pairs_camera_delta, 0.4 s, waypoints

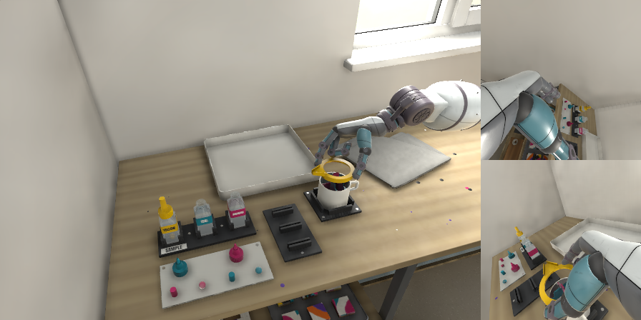R 263 16 860, -40 91 -9, -81 -31 50, 59, tips 22 3 154, 22 110 155, 9 56 79. L 231 205 231, -21 -42 88, 83 -55 -6, 119, tips 21 14 152, 30 -130 154, 6 -130 154. Base. Camera 670, -6 -80 -59

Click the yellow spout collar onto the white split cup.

R: position x=+2 y=+22 z=+14 rotation rx=+0.0 ry=+0.4 rz=-0.6 grip=-15 thumb thumb_x=+3 thumb_y=+43 thumb_z=-5 index index_x=+3 index_y=-42 index_z=-5 middle middle_x=+0 middle_y=+0 middle_z=+0 | L: position x=+0 y=+0 z=+0 | base forward=+0 left=+0 turn_left=+0.0
